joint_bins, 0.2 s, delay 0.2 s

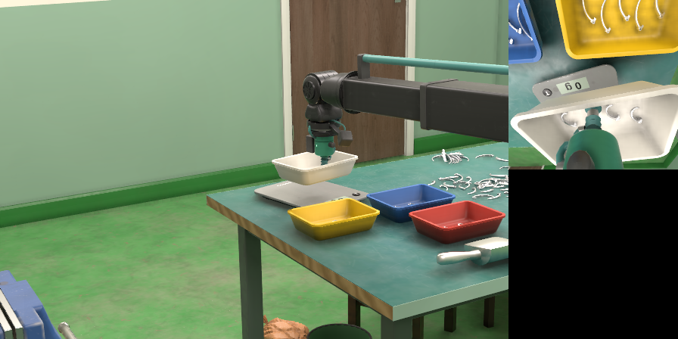R joints -6 88 214 201 0 -88 -4, 939 90 75, 0 0 -100, -17 99 0, 0. Torso joints 554. Camera -525 991 568, 86 -43 -26, -46 -89 -3

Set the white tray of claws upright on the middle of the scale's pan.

130 124 139 139 129 131 122 0 128
